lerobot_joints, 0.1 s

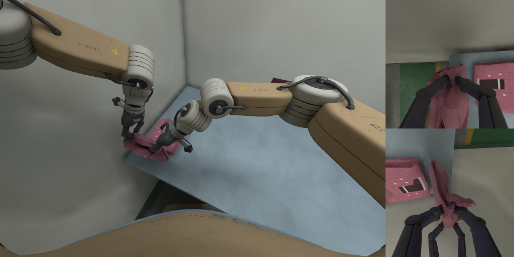R joints 83 0 -91 92 -48 -11 25, 343 145 196, 7 64 -76, -88 40 26, 4, tips 0 -14 144, 0 7 146. L joints 116 2 -133 91 -74 28 -39, 386 247 198, -10 38 -92, 88 -39 -26, 1, tips 0 16 144, 0 -2 145. Torso joints 562. Base. Head 0 52. Camera 94 1 624, 61 0 -79, 0 -100 0
{"right_j1.pos": 83.2, "right_j2.pos": 0.0, "right_j3.pos": -91.4, "right_j4.pos": 92.2, "right_j5.pos": -48.1, "right_j6.pos": -11.0, "right_j7.pos": 24.9, "right_grip.pos": 3, "right_thumb_x.pos": 0.0, "right_thumb_y.pos": -14.1, "right_thumb_z.pos": 144.2, "right_index_x.pos": 0.0, "right_index_y.pos": 6.5, "right_index_z.pos": 146.2, "left_j1.pos": 115.7, "left_j2.pos": 2.2, "left_j3.pos": -132.5, "left_j4.pos": 90.6, "left_j5.pos": -73.9, "left_j6.pos": 27.7, "left_j7.pos": -39.4, "left_grip.pos": 1, "left_thumb_x.pos": 0.0, "left_thumb_y.pos": 15.9, "left_thumb_z.pos": 143.9, "left_index_x.pos": 0.0, "left_index_y.pos": -1.8, "left_index_z.pos": 144.8, "t1.pos": 561.8, "forward.pos": 0.0, "left.pos": 0.0, "turn_left.pos": 0.0, "pan.pos": 0.1, "tilt.pos": 52.0}

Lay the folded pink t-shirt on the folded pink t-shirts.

{"right_j1.pos": 81.9, "right_j2.pos": -0.3, "right_j3.pos": -92.2, "right_j4.pos": 91.8, "right_j5.pos": -47.1, "right_j6.pos": -11.8, "right_j7.pos": 23.9, "right_grip.pos": 0, "right_thumb_x.pos": 0.0, "right_thumb_y.pos": 7.9, "right_thumb_z.pos": 133.3, "right_index_x.pos": 0.0, "right_index_y.pos": -27.9, "right_index_z.pos": 121.8, "left_j1.pos": 114.3, "left_j2.pos": 2.1, "left_j3.pos": -132.9, "left_j4.pos": 90.6, "left_j5.pos": -73.5, "left_j6.pos": 26.8, "left_j7.pos": -39.1, "left_grip.pos": 0, "left_thumb_x.pos": 0.0, "left_thumb_y.pos": -4.2, "left_thumb_z.pos": 134.4, "left_index_x.pos": 0.0, "left_index_y.pos": 28.2, "left_index_z.pos": 123.4, "t1.pos": 561.8, "forward.pos": 0.1, "left.pos": 0.1, "turn_left.pos": 0.0, "pan.pos": 0.0, "tilt.pos": 52.0}
